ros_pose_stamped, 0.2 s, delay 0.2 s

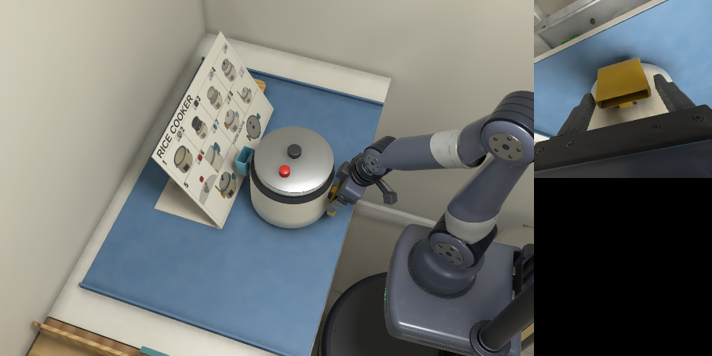R 339 -103 978, 35 -6 -93, 17 99 1, 86. Base. Camera 330 644 2199, 13 -52 -85, -97 -25 0
pose: {position: {x: 0.3387, y: -0.1031, z: 0.9782}, orientation: {x: 0.084, y: 0.980, z: -0.013, w: 0.182}}
gripper: {position: 0.0861}
base: {forward: 0.0000, left: 0.0000, turn_left: 0.000}

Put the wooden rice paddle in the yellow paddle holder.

pose: {position: {x: 0.3413, y: -0.1076, z: 1.0301}, orientation: {x: 0.084, y: 0.979, z: -0.014, w: 0.185}}
base: {forward: 0.0000, left: 0.0000, turn_left: 0.001}
